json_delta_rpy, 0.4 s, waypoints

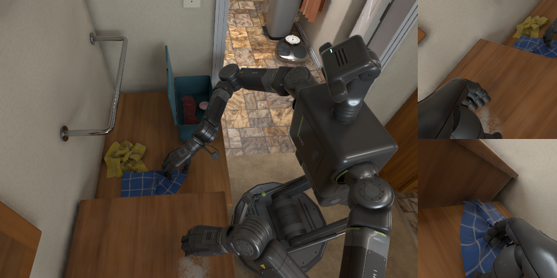R 527 -142 23, 23 9 -97, 90 35 24, 55, tips 15 12 124, 21 81 125, 4 82 125, -13 82 121, -28 84 109. L 488 213 223, 0 0 -100, -90 43 0, 55, tips 15 -12 124, 21 -82 125, 4 -82 125, -12 -82 121, -27 -84 109. Base. Camera 551 433 1021, -15 -58 -80, -98 21 3

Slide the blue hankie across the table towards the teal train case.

{"right": {"position": {"x": -9.4, "y": -1.1, "z": -4.6}, "rotation": {"roll": -0.6, "pitch": 1.5, "yaw": 1.0}, "grip": 0.63, "thumb": {"thumb_x": 0.8, "thumb_y": -5.2, "thumb_z": 0.1}, "index": {"index_x": 0.0, "index_y": 0.2, "index_z": 0.0}, "middle": {"middle_x": 0.0, "middle_y": 0.1, "middle_z": 0.0}, "ring": {"ring_x": 0.0, "ring_y": 0.2, "ring_z": 0.0}, "little": {"little_x": 0.1, "little_y": 0.2, "little_z": 0.0}}, "left": {"position": {"x": -0.1, "y": 0.1, "z": 0.1}, "thumb": {"thumb_x": 0.0, "thumb_y": -0.2, "thumb_z": 0.0}, "index": {"index_x": 0.0, "index_y": -0.6, "index_z": 0.0}, "ring": {"ring_x": 0.0, "ring_y": -0.1, "ring_z": 0.0}, "little": {"little_x": 0.0, "little_y": -0.1, "little_z": 0.0}}, "base": {"forward": -0.2, "left": -0.3, "turn_left": 0.0}}
